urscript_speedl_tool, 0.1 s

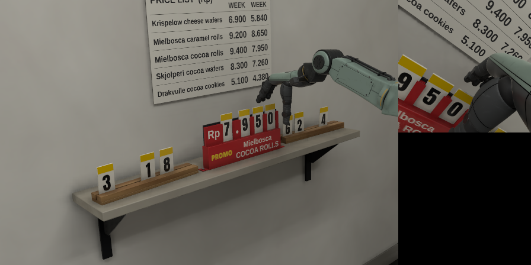R 223 284 1456, -25 90 35, -48 -43 76, 115, tips 20 -13 147, 27 121 150, 5 125 150, -16 126 145. Base. Camera 428, -1 23 97, 100 6 0

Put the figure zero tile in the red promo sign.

speedl(in_tool([0.000, 0.002, -0.004, 0.00, 0.00, 0.00]), a=5)
rq_move(1)
set_thumb([0.000, 0.000, 0.000])
set_index([0.000, 0.000, 0.000])
set_middle([0.000, 0.000, 0.000])
set_ring([0.000, 0.000, 0.000])
set_base([0.000, 0.000, 0.00])
